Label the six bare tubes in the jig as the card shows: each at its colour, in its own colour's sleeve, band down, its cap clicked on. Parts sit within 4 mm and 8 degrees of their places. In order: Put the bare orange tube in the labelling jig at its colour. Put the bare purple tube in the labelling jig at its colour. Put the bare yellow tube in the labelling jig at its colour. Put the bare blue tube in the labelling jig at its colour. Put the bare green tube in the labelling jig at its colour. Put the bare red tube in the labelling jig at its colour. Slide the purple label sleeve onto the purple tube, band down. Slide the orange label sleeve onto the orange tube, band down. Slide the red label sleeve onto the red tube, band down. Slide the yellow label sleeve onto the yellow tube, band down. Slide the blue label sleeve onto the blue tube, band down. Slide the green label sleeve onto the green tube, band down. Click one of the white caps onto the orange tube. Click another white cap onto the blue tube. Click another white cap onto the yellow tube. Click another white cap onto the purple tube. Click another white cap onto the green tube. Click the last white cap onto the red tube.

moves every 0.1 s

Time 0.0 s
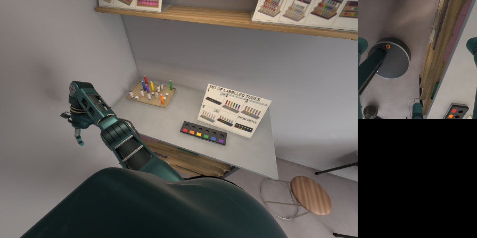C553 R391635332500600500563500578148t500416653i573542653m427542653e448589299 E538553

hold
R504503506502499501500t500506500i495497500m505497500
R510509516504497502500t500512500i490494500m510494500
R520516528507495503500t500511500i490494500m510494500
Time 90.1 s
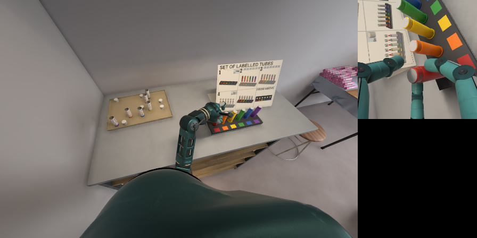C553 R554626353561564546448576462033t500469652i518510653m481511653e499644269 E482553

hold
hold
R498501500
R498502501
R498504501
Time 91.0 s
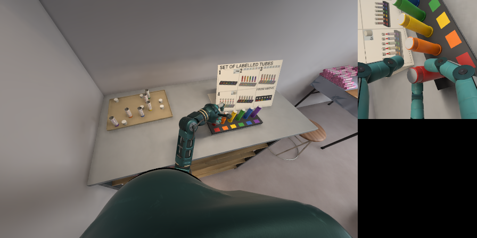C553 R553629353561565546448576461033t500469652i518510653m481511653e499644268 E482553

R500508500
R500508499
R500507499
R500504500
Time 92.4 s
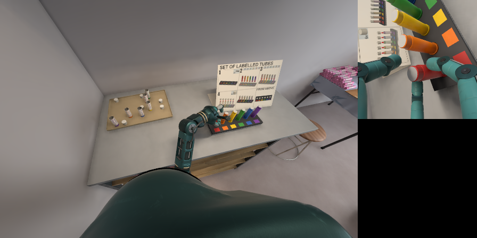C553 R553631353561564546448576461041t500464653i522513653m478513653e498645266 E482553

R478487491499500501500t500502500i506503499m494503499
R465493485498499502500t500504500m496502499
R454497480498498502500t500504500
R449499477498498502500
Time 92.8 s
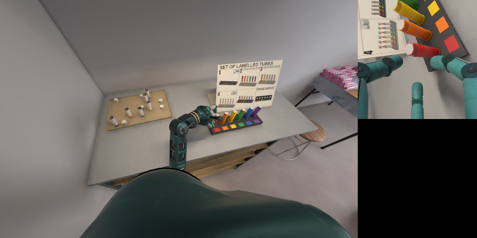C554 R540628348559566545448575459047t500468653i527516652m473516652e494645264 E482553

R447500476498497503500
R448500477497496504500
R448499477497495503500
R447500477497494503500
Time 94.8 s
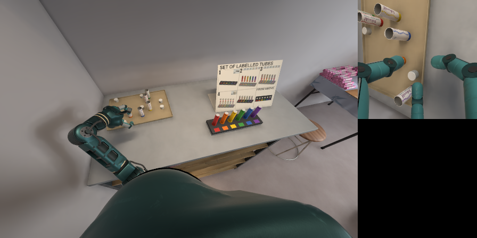C553 R427627347514584553480555419046t500469653i527516652m473516652e455632273 E482553

R447500521497483502500
R449500521497483501500
R455501519497485501500
R463503516498488501500
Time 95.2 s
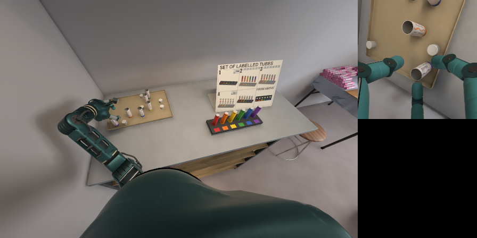C553 R406627355502586550499550414046t500469653i527516652m473516652e447625279 E482553

R477507510499492501500
R490510505
R498508501
hold
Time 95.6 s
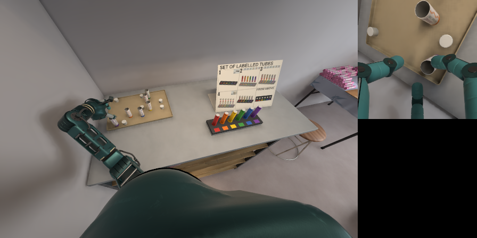C553 R399631358498587549504549413046t500469653i527516652m473516652e446623280 E482553

hold
hold
R500507502501500500500
R500514504
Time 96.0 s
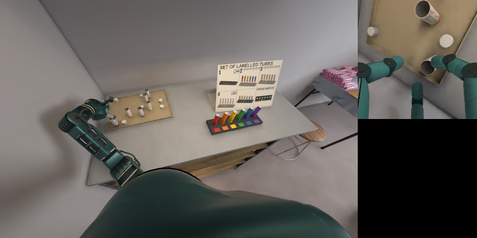C553 R399631358498587550504550413046t500469653i527516652m473516652e446624279 E482553

R501519503
R501519503
R501515501
R500509501
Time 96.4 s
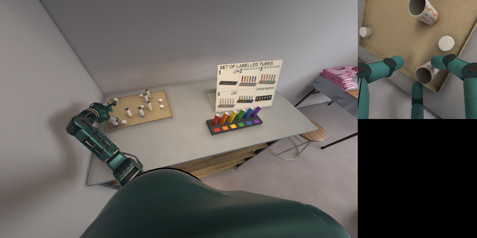C553 R399639359498587550504550414046t500469653i527516652m473516652e449626278 E482553

R500504500
hold
R500500500
hold
Ri497498501m503498501
hold
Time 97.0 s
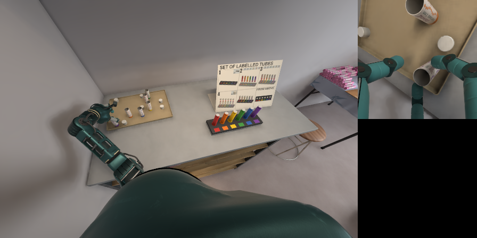C553 R399640359498587550504550414046t500469653i527516652m473516653e449626278 E482553

hold
Ri496498500m504498500
Ri496497500m505497500
Ri495497499m505497499
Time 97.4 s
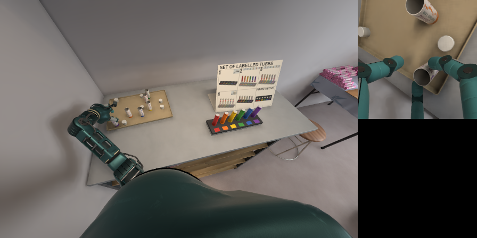C553 R399640359498587550504550414039t500469653i523513653m478513653e449626278 E482553

hold
Ri496498499m503498499
Ri495497499m505497498
Rm506497498
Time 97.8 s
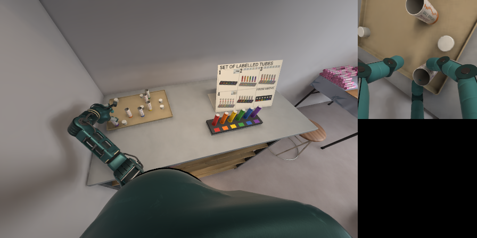C553 R399640359498587550504550414036t500469653i521512653m480512653e449626278 E482553

Ri495497499
Ri494496498m506496498
Ri493496497
R500499500
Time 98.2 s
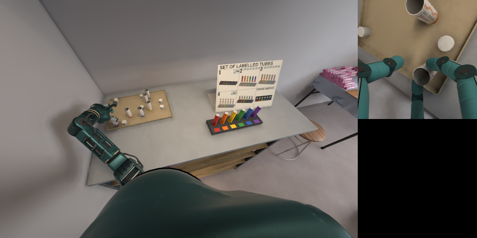C553 R399640359498587550504550414035t500469653i520512653m480511653e449626278 E482553

R501491500
R504480500500501500500
R514471501500504500500
R526468502500507500500
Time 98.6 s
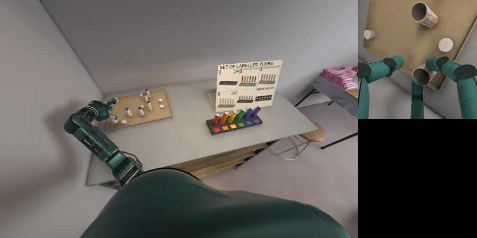C553 R402633359499586550502550414035t500469653i520512653m480512653e448625280 E482553

R540473503500510500500
R549480503500513500500
R554488503500514500500
R554491503500514500500
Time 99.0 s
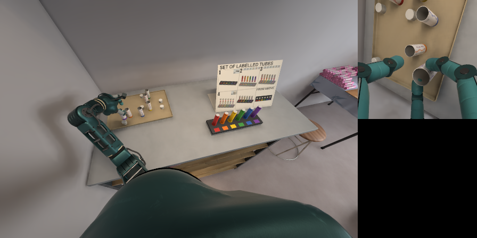C553 R421624360506586550488551415035t500469653i520512653m480512653e452626282 E482553

R554494503499514499500
R554494504499514499500
R555494504500513499500
R555494503500513499500
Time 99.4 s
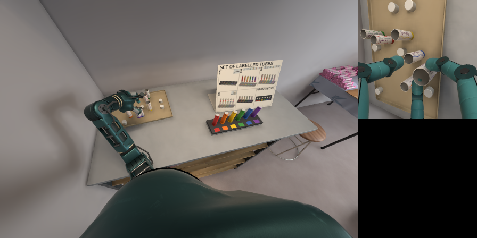C553 R444621361516587547472550418035t500469653i520512653m480512653e459628285 E482553

R555494503500512500500
R555493504500512500500
R555493504500512499500
R555494503500512499500
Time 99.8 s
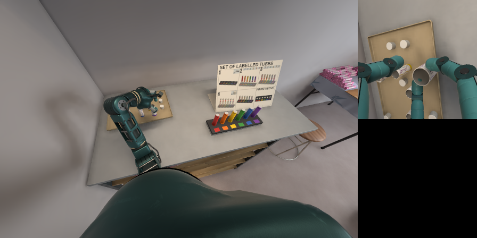C553 R467618362524587544458550424035t500469653i520512653m480512653e466629289 E482553

R555494503500511499500
R555494504500510500500
R554493504500510500500
R555494503500510499500
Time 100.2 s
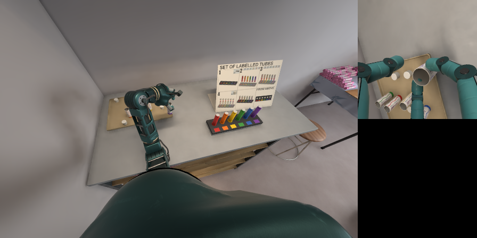C553 R490616363530587540447550431035t500469653i520512653m480512653e476629293 E482553

R555494503500510499500
R555494504500509500500
R555493504500509500500
R555493503500508500500
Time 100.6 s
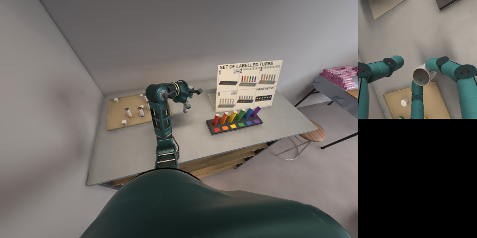C553 R513613364535587535438550439035t500469653i520511653m480512653e487628298 E482553

R555493503500508499500
R555493504500508499500
R555494504500507500500
R555494503500507500500
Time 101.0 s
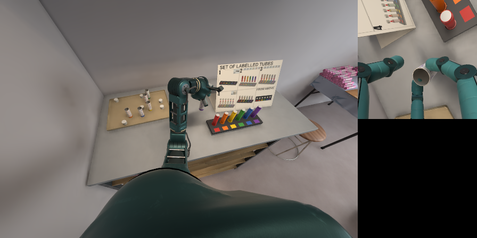C553 R536611366539587531432549446035t500469653i520511653m480512653e499624302 E482553

R555493503501506499500
R555493503501506499500
R555494503500506500500
R555494503500505500500
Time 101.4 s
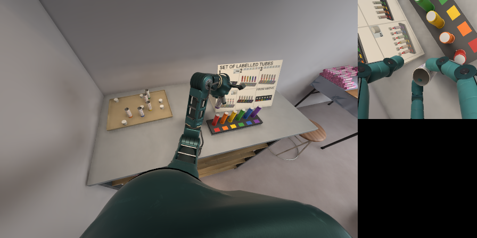C553 R559608367542587527428549452035t500469653i520511653m480512653e511620305 E482553

R555494503500504499500
R555493503501504499500
R555493503501504500500
R555493503501504500500
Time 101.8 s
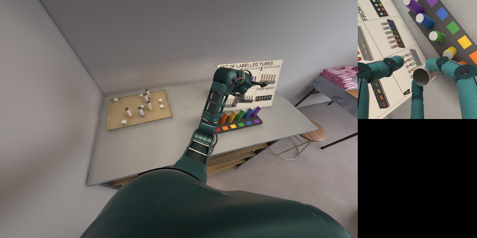C553 R582606367543587524425549456035t500469653i520511653m480512653e524613306 E482553

R555493504501503499500
R554493504501502499500
R554494504500502499500
R553496503
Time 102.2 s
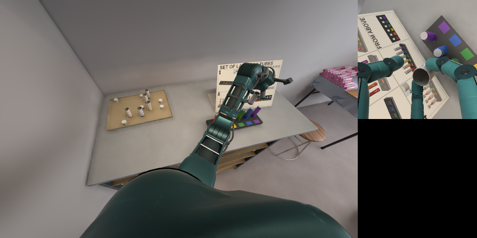C553 R605603369544587522423549459035t500469653i520511653m480512653e537602306 E482553

R546503503
R535511502501500500500
R520515502
R507514502
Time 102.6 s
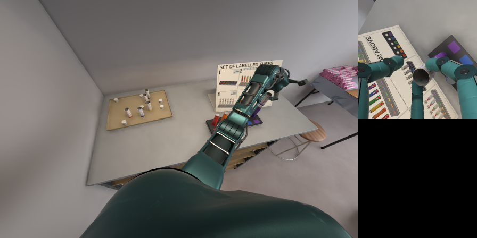C553 R620606369544587522423549460035t500469653i520511653m480512653e544595304 E482553

R500509501
hold
R499500500
hold
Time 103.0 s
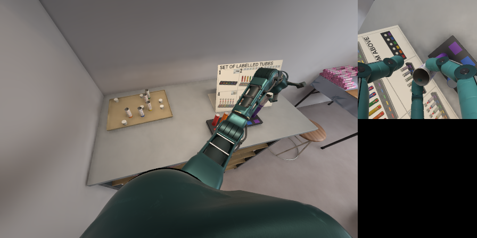C553 R621609369544587522423550460035t500469653i520511653m480512653e544597304 E482553

hold
R500501499
R499503498
R500506497
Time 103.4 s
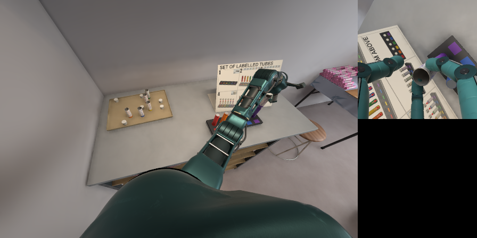C553 R620610369544587523423550460035t500469653i520511653m480512653e544598303 E482553

R500508499
R500509500
R499509500
R499511500
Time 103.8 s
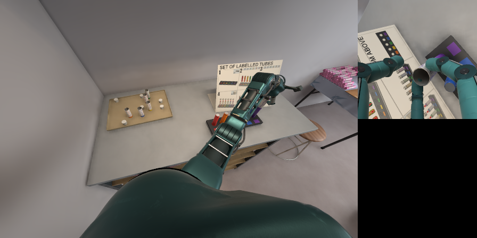C553 R620614369544587522423550460035t500469653i520511653m480512653e543600303 E482553

R500514500
R500519500
R500523500
R500526500
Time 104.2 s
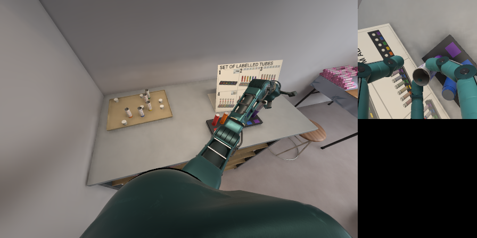C553 R621622369544587522423550460035t500469653i520511653m480512653e542603301 E482553

R500527500
R500525500
R500521499
R500514500
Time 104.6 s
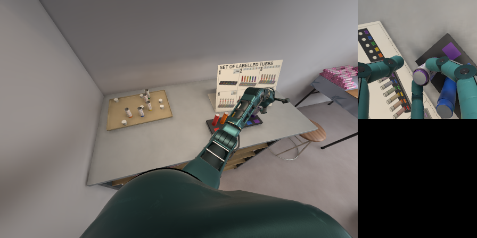C553 R621632369544587522423549460035t500469653i520511653m480512653e541607300 E482553

R500508500
hold
hold
R500500500
hold
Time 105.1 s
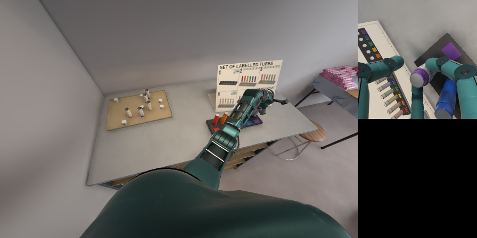C553 R621633369544587523423550460035t500469653i520511653m480512653e540607299 E482553

Ri499499500m501499500
Ri499500500m501500500
Rt500499500i501500500m499500500
Rt500498500
Rt500497500i501501500m499501500
Rt500497500i502501500m498501500
R500498500i503502500m497502500
R499490500t500500499
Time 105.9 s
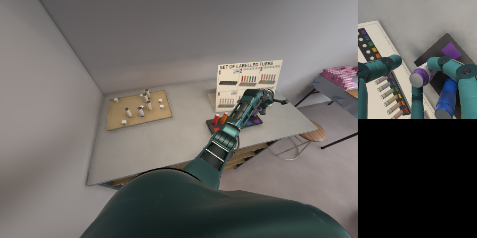C553 R621633369544587522423550460041t500465653i522513653m478513654e540607299 E482553

R496480499t500502500i505503499m495503499
R485473495501500499500t500504500
R472471491
R460478487501500498500m499501500
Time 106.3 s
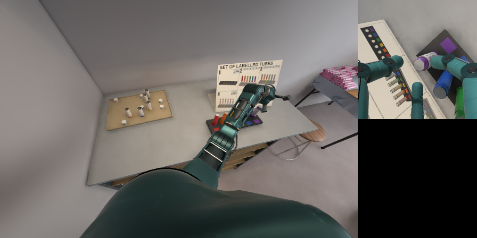C553 R615623367545586523423551461046t500468652i527516652m473516653e538610299 E482553

R451486485500499498500
R447495483500498498500
R446499482501498498500
R447502482501497498500
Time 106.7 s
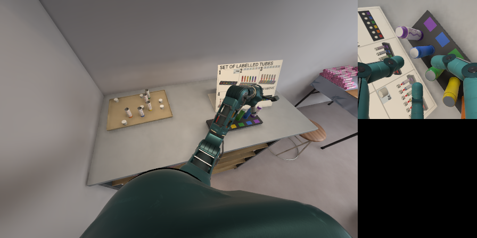C554 R594619360548584526426554460047t500469652i528516652m472516653e526622295 E482553

R447502482501497498500
R446502483500497498500
R446502483500496498500
R446502483501496499500
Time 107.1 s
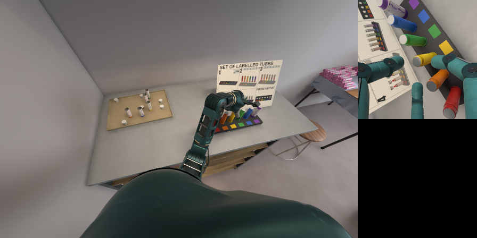C553 R572620354549582530431558457047t500469652i528516652m472516653e514632289 E482553

R447502482501496499500
R447501482501495498500
R446501483501494498500
R445502484501494498500
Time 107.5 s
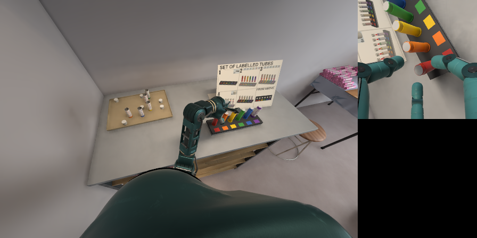C553 R550620347549579535436561454047t500469652i528516652m472516653e502639281 E482553

R445502487501494499500
R445502491501494499500
R445502495501493498500
R444502499501492498500
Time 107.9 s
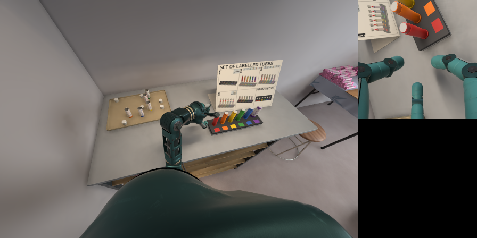C553 R527621343548577542442564449047t500469652i528516652m472516653e492642274 E482553

R444502504501492499500
R445502509501492499500
R446501513502492499500
R447501515502491499500
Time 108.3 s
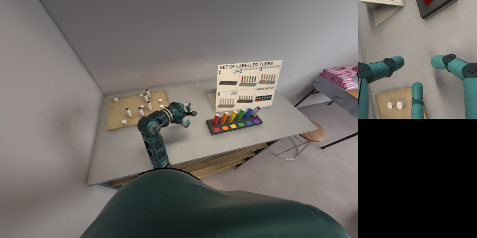C553 R507621346545575548449566445047t500469652i528516652m472516653e483642272 E482553

R447501515502491499500
R447501515502490499500
R447502515502490499500
R447502516502490499500
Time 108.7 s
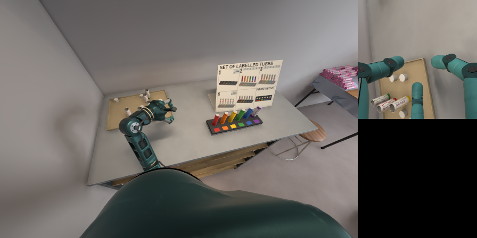C553 R482622353540573556459569440047t500469652i528516652m472516653e476641272 E482553

R447501516502490499500
R447501516502489499500
R447501515503488499500
R448501515503488499500
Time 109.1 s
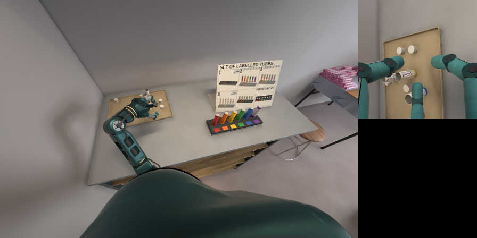C553 R460622360532570564470572437047t500469652i528516652m472516653e468638274 E482553

R448501515503488500500
R448501516502488500500
R447501516502487500500
R448502515503487500500
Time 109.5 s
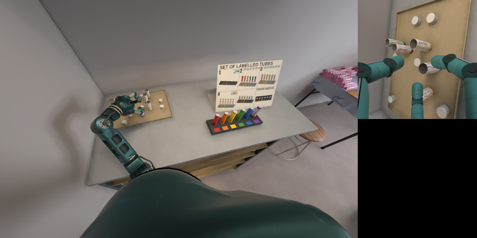C553 R438622367522567571481574435047t500469652i528516652m472516653e461634277 E482553

R449504514503487500500
R457510513502489500500
R466515510502491500500
R481518506501494501500
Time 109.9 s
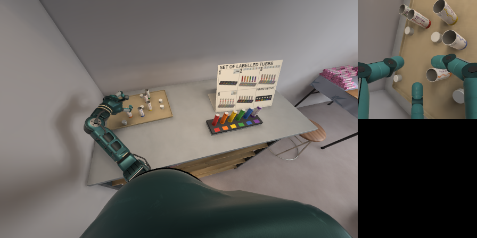C553 R420626373511565575492576436047t500469652i528516652m472516653e456631278 E482553

R493515502
R500509500
R501503500
hold
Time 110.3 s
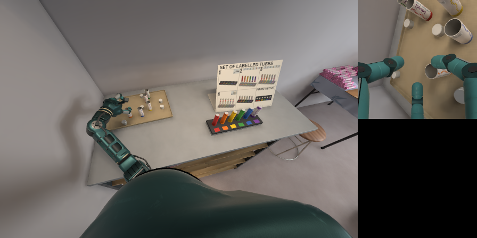C553 R418630373509565576492576436047t500469652i528516652m472516653e456631277 E482553

hold
R500507502501500499500
R500515503
R500519503
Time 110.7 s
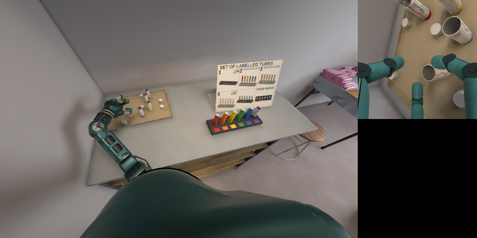C553 R418634374509564576493577436047t500469652i528516652m472516653e457632277 E482553

R500518502
R500514501
R501510500
hold
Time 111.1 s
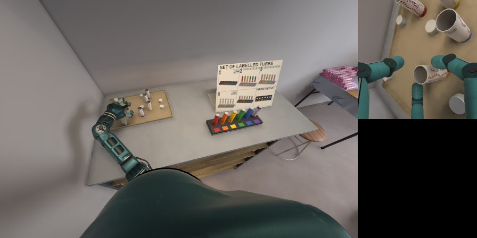C553 R418639375509564576493577436047t500469652i528516652m472516653e458633276 E482553

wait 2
Ri497498501m503498501
hold
Ri497498501m504498500
Ri496497500m505497499
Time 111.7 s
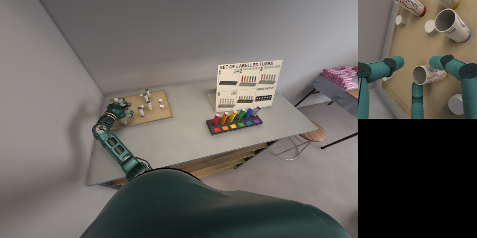C553 R418639375509564576493577436043t500469652i525514653m475514654e458633276 E482553

Ri495497499m505497499
Ri495497499m505497499
Ri496498499
Ri495497499m504498499
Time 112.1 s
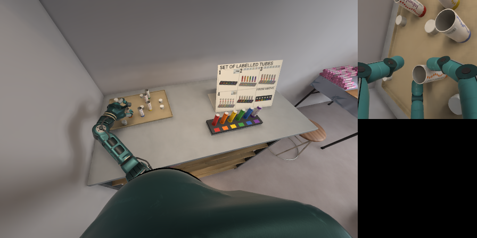C553 R418639375509564576493577436036t500469652i521512653m479512653e458633276 E482553

Ri495497499m505497499
hold
Ri494496498
Ri493496497m506497498
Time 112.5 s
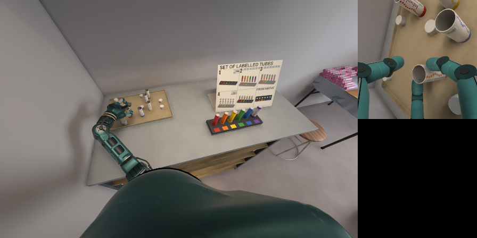C553 R418639375509564576493577436035t500469652i520512653m480512653e458633276 E482553

R500499500m507496497
R500490500
R501479500500501500500
R505465500500502500500
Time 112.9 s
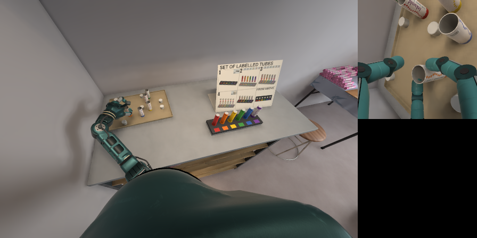C553 R418635375509564576493577436035t500469652i520511653m480512653e458632277 E482553

R511457499500503500500
R523455498500506500500
R534460496500508500500
R545470495500510500500
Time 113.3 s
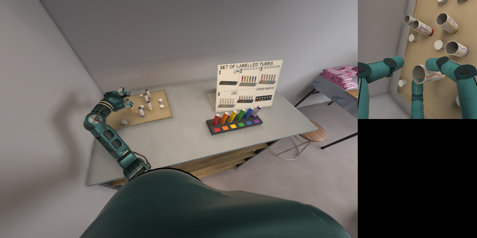C553 R427618374515564575488577437035t500469652i520511653m480512653e456630280 E482553

R552481495500511500500
R556490495500511500500
R556494494500511500500
R556497493499511499500
